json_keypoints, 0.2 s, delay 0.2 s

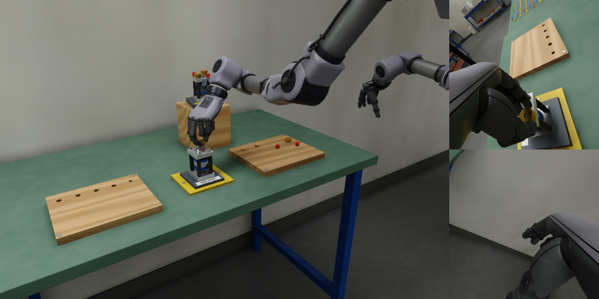R 612 -204 946, 4 -22 -98, 99 -12 7, 96, tips 15 -12 123, 26 105 124, 5 106 125, -16 106 122, -40 102 103. L 459 520 971, 0 0 -100, 54 -84 0, 18, tips 16 -30 124, 22 -63 125, 5 -63 125, -11 -40 63, -27 -38 57. Base. Camera -517 721 1365, 88 -25 -40, -28 -96 -3
{"right": {"points": [607.0, -177.5, 1062.5, 554.9, -196.8, 941.4, 669.8, -210.4, 949.7], "thumb": [15.0, -12.1, 123.1], "index": [25.9, 105.4, 124.4], "middle": [5.0, 106.4, 125.3], "ring": [-16.1, 106.2, 121.7], "little": [-39.7, 102.0, 103.2]}, "left": {"points": [458.6, 520.3, 1090.8, 468.7, 504.4, 970.8, 448.4, 536.3, 970.8], "thumb": [15.6, -30.0, 123.6], "index": [21.9, -62.9, 124.8], "middle": [5.0, -62.6, 124.5], "ring": [-11.4, -40.2, 63.3], "little": [-27.1, -37.7, 56.6]}, "base": [0.0, 0.0, 0.000]}

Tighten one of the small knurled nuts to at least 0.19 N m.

{"right": {"points": [606.6, -177.4, 1062.3, 554.5, -196.8, 941.2, 669.4, -210.3, 949.5], "ring": [-16.1, 106.2, 121.8]}, "left": {"points": [457.7, 520.5, 1090.9, 456.7, 509.3, 970.9, 460.0, 531.8, 970.9], "thumb": [16.4, -44.2, 119.2], "index": [20.9, -54.1, 122.9], "middle": [5.0, -55.6, 121.7], "ring": [-11.4, -40.7, 58.3], "little": [-27.1, -38.2, 53.5]}}
